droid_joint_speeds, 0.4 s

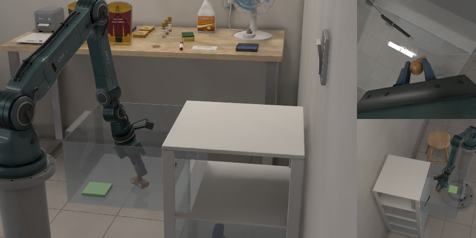R joints -26 57 118 11 -13 32, 423 151 61, 36 -3 -93, -9 -100 0, 29. Camera -363 -1254 849, 52 78 -36, 83 -56 -1

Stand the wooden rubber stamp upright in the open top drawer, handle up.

[0.00, 0.04, -0.02, 0.01, -0.02, 0.01, 0.43]
